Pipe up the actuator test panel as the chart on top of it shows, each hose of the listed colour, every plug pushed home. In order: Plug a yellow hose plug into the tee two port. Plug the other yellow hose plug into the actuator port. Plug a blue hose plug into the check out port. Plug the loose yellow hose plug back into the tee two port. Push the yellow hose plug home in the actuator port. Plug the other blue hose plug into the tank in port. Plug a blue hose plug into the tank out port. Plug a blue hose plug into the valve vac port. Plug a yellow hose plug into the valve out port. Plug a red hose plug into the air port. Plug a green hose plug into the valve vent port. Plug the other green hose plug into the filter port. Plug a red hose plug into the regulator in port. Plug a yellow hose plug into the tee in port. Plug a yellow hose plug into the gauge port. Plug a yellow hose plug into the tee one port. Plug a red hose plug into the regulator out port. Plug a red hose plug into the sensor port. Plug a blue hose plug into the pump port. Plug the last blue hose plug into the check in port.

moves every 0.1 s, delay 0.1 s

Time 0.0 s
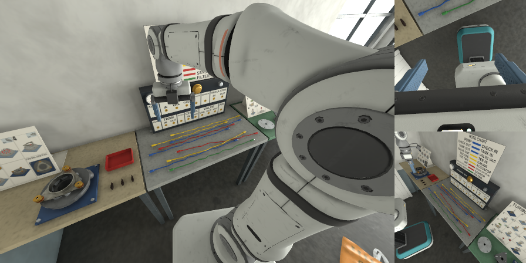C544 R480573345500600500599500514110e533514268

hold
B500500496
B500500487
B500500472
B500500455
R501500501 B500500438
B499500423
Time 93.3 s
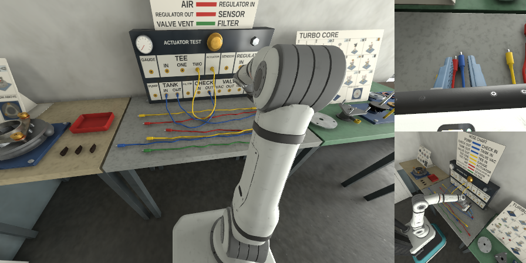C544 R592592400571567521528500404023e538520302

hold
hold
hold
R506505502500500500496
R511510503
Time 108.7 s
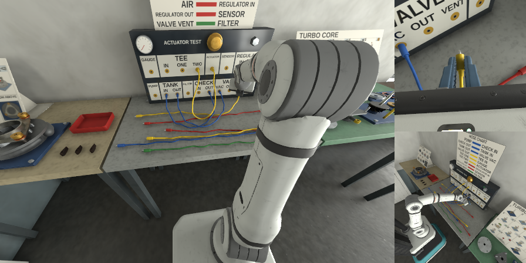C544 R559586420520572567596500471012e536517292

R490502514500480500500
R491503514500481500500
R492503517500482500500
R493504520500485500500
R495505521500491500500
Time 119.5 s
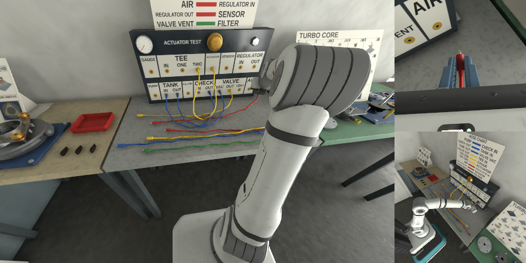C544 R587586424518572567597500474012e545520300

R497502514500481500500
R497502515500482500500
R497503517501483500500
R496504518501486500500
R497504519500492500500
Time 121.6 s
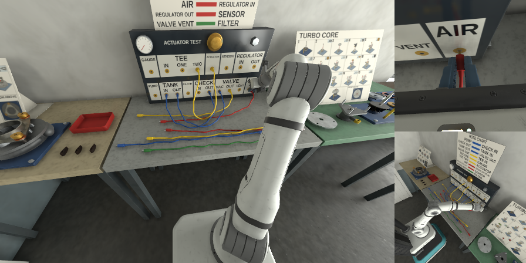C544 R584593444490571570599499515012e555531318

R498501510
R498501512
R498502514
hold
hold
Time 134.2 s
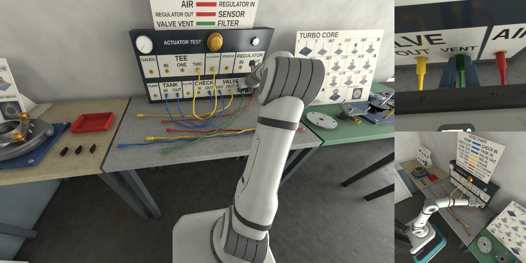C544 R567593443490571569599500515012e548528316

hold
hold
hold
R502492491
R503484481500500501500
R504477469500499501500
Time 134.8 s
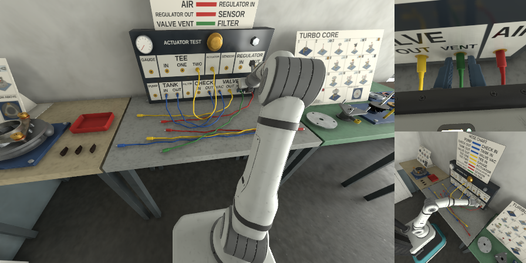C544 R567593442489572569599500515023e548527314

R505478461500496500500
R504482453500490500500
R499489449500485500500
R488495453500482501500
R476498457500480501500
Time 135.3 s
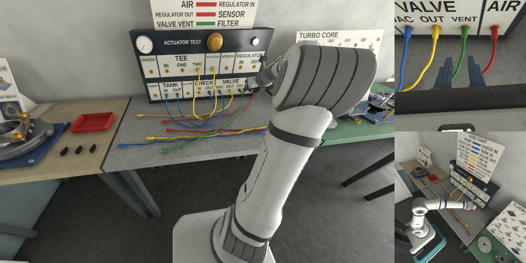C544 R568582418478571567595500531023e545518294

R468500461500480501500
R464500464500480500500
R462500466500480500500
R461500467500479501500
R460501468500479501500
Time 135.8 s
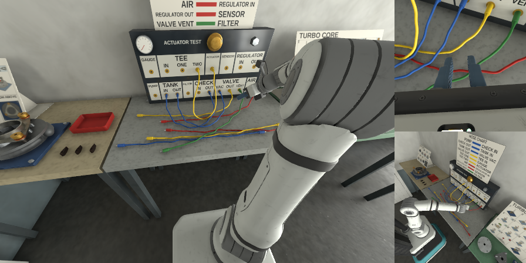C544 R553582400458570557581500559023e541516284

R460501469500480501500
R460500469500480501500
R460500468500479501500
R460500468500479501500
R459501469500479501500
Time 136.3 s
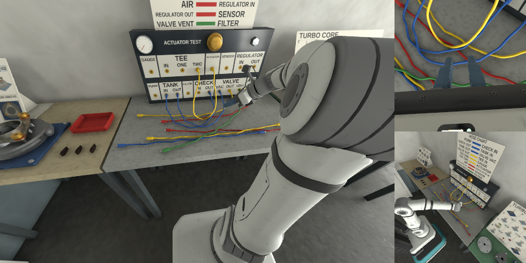C544 R532582383439569539554500584023e536514277

R459501469499480501500
R460501469499480501500
R460500468500479501500
R460500468500479501500
R460500469499480501500
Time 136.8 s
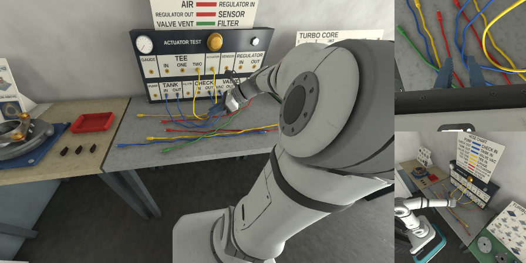C544 R509582365428568512517500599023e533514270

R460500469499480501500
R460501469500480501500
R460503469500479501500
R460506468499480501500
R460509469499481501500
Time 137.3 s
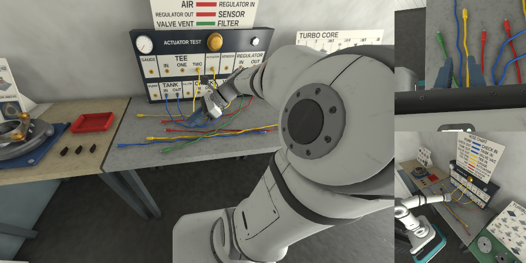C544 R490583350427568489484500599023e533514268

R462514471500485501500
R466519476500489501500
R476521483499494500500
R485520491
R493512497
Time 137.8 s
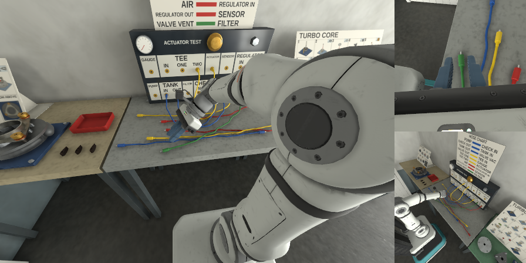C544 R472592336432567471461501592023e532514271

R498505499
hold
hold
R496507499501500500500
R492514498
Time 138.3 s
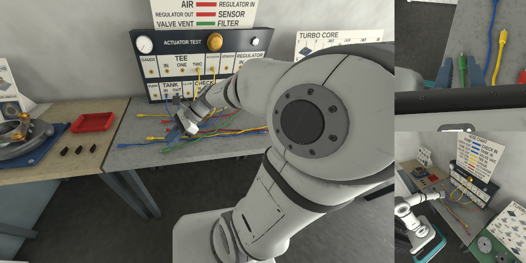C544 R471594336431567471461501592023e532514271

R491520498
R493521498
R496518498
R498513499
R499506500
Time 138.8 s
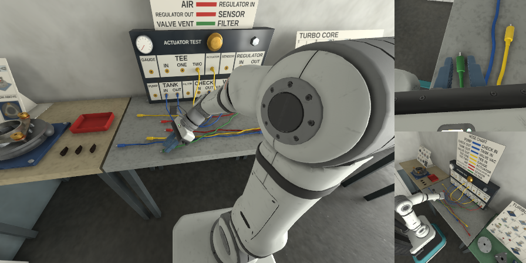C544 R467603335431567471461500592023e530514276

hold
hold
R500500500500501500477
hold
hold
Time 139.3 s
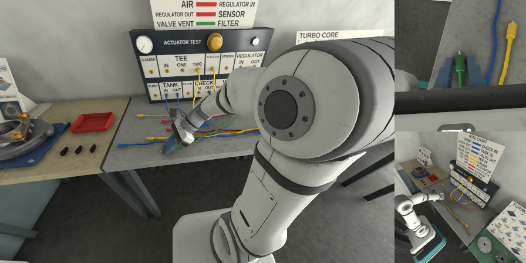C544 R467605335431567472462500593022e530514277

hold
hold
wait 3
R501489500
R501476501500501500500
R503466507500505500500
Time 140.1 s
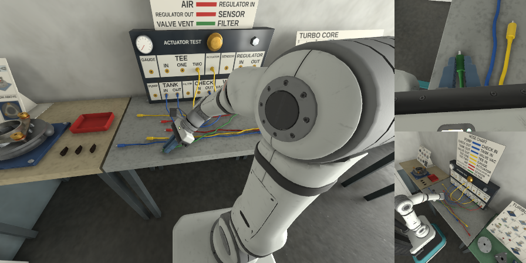C544 R467603334431567472462500593013e530514275

R506463513500511500500
R508466517500516500500
R509472519500518500500
R510477522500519500500
R511478523500519500500
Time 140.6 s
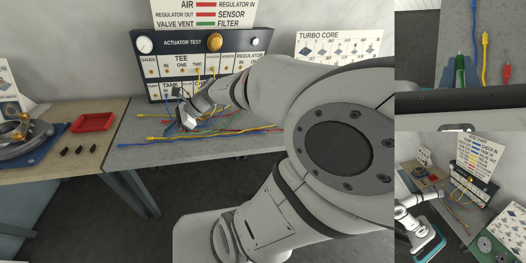C544 R471585342427567489486500599013e534514262

R511479523501520500500
R511481524501520500500
R511482524500520500500
R512482525500519500500
R512482525500519500500
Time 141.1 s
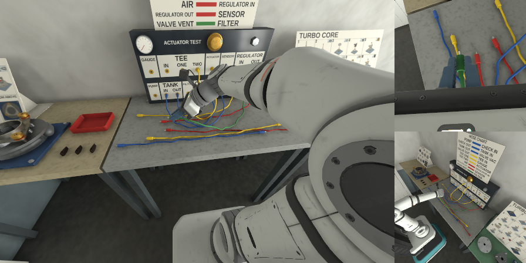C544 R477574355427567516522500598013e535515256

R512483526500520500500
R512483526500520499500
R512485526500519499500
R512485527501519500500
R512487528501520500500
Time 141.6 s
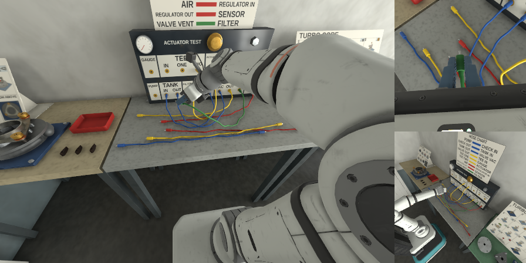C544 R483566369438568540554501584013e535515254

R512489529500520500500
R511491530500519500500
R511495530500519499500
R510498530500520499500
R507504531501520500500
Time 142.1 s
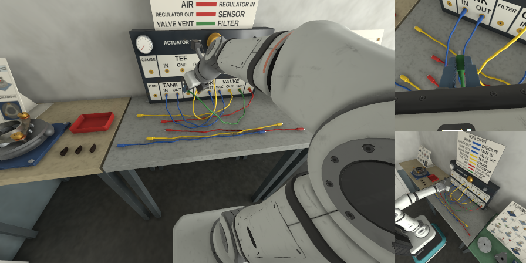C544 R489561383454568557578500563013e535514258

R506510530500520500500
R503517526500520500500
R501522524500519500500
R498528524500518500500
R497533527500517500500
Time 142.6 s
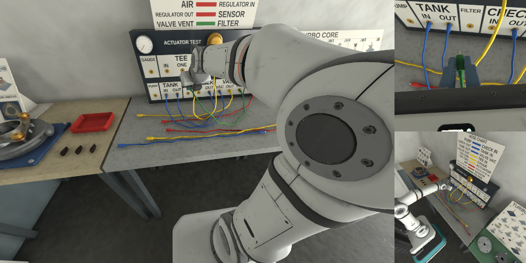C544 R491568398477568570595500531013e532514269

R495536533500511500500
R494535538501505500500
R494529540
R495521537
R497513530
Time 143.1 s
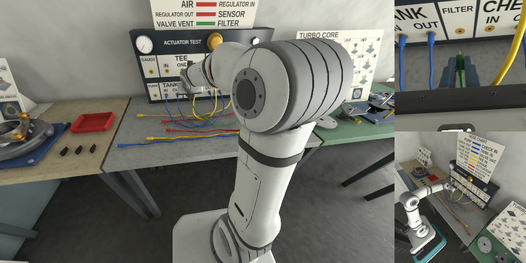C544 R488585416489568573599500515013e525517289

R498508522
R499503512
hold
hold
hold
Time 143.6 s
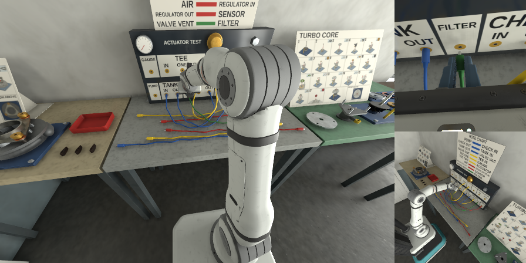C544 R487590426489568573599500514013e522520299

hold
R499504501
R499509503
R499510505
R500506505501500501500
R500503506
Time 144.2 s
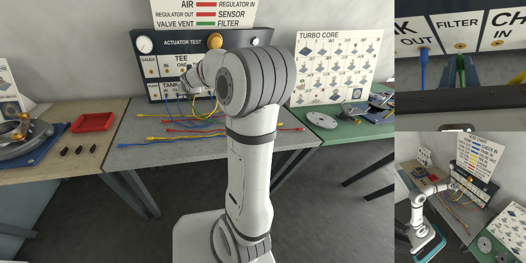C544 R487592427489568573599500515013e522521301

R499501507
R499501508
R499500507
R498501508500500500500
R498501510
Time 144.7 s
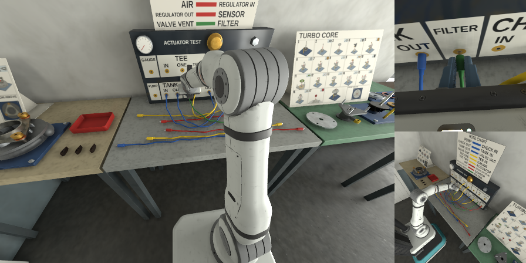C544 R487593430489567573599500514013e521522304

R498502512
R497502513
R498502512
R498502509
hold
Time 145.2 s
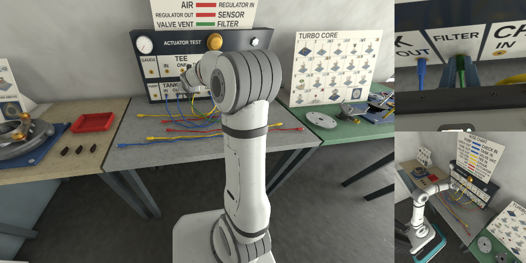C544 R486593433490568573599500514013e520523307

hold
R499501504
R499500499
R500500498
hold
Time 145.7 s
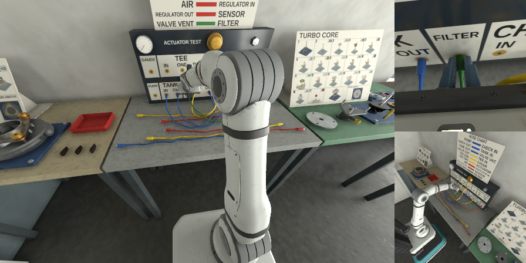C544 R487593432489567574599500514013e521522305

hold
R500500498499500500510
hold
hold
hold
hold
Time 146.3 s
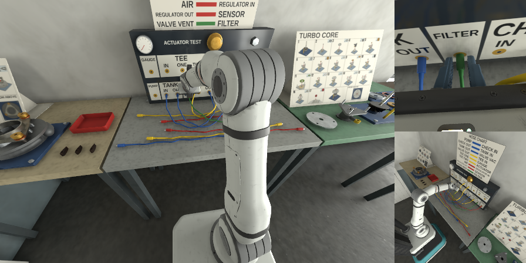C544 R487593431489567573599500514023e521522305

hold
R500492493
R501484484
R500475475500496500500
R499472471499492500500
R496473471499487500500
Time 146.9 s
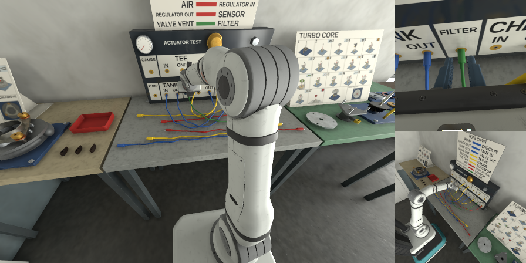C544 R487587425488567573599500516023e523519298

R494478474499484500500
R492481477499482499500
R490481478499481499500
R488482478499480500500
R487482478499480500500
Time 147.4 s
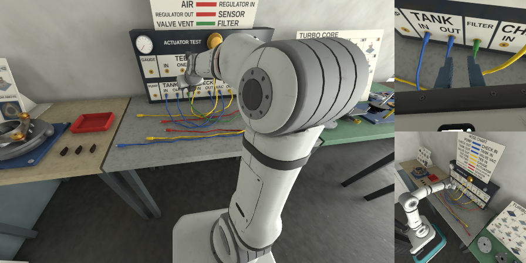C544 R483574410466568565589500546023e528515284

R487482478499481500500
R486483478499481500500
R485484478499481500500
R485485478499481500500
R484488477499481499500
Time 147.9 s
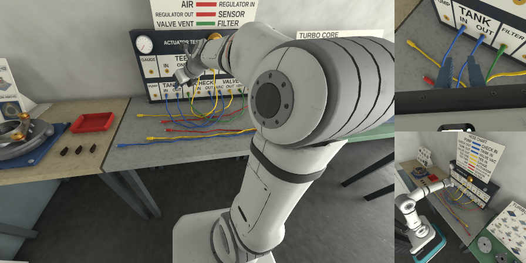C544 R476566400448569550570501572023e530515280

R482493477499481499500
R480499477499481500500
R481506478500481500500
R482514482500481499500
R483521485499481499500
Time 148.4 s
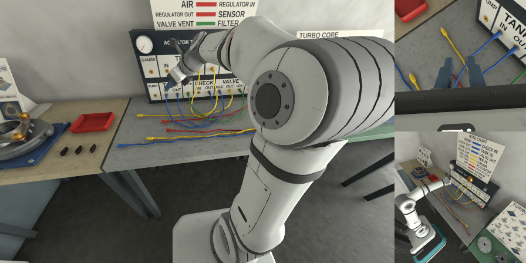C544 R467563388435570529541500591023e529515281

R486525489499481500500
R489527492499481500500
R490528494500481499500
R490529496500481499500
R491530497500483500500
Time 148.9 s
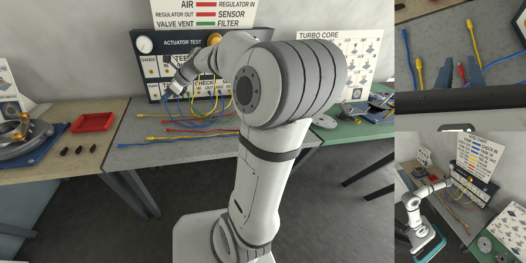C544 R459578382430571502504500600023e525518294

R492532498500486500500
R494529498500491499500
R495523498
R497513499
R499504500500500500500
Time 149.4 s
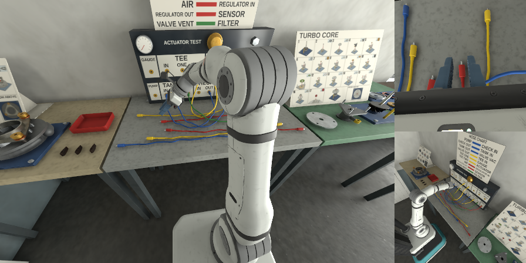C544 R455592381431572490486500599023e522521302

hold
hold
R499508500
R499517500
R500524500500501500500
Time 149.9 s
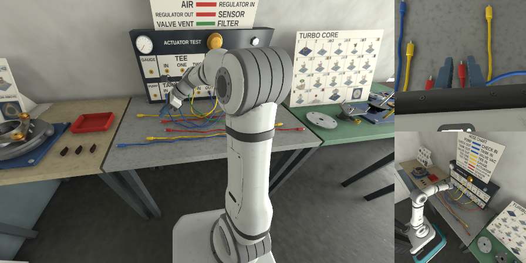C544 R455595381431572490486500599023e522521303

R502524500
R504519500
R504513501
R503506500
hold
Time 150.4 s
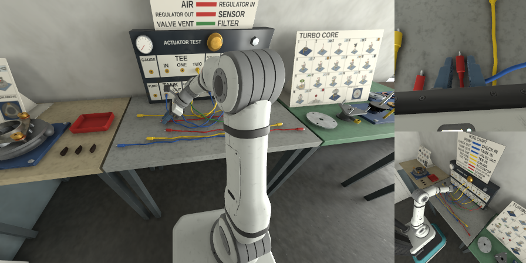C544 R456605381431572491487500599023e521523306

hold
R500500500500500500477
hold
hold
hold
hold
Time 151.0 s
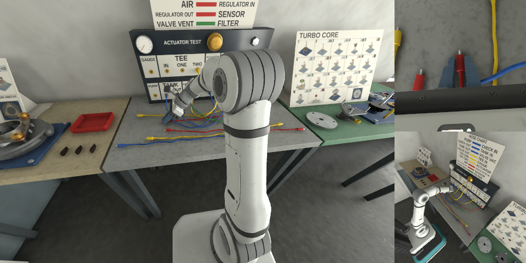C544 R456605381431572491487500599013e521523306

hold
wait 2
R500488500
R500476499
R505464494500502500500
R510459489500505500500
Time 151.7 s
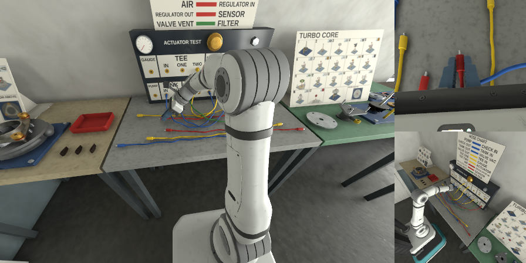C544 R457596380431572491488500599013e523521302

R519459480500509500500
R527465473500513500500
R535472470500516500500
R539477472500517500500
R545481480499517499500
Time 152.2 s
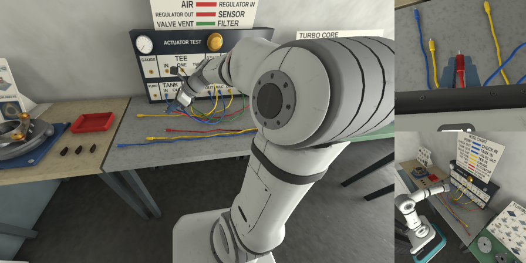C544 R470580369430571506509500600013e530515280

R550483488499517499500
R554485496500518499500
R555486501500518499500
R555488506500518499500
R556489510499518499500
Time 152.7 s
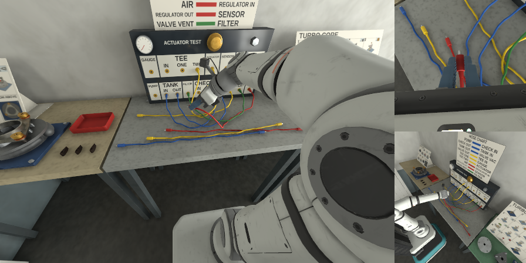C544 R497571365436572528540500591013e533515257

R556489512500519499500
R557489514500519499500
R557489514500519499500
R557489515500519499500
R557489515500519500500
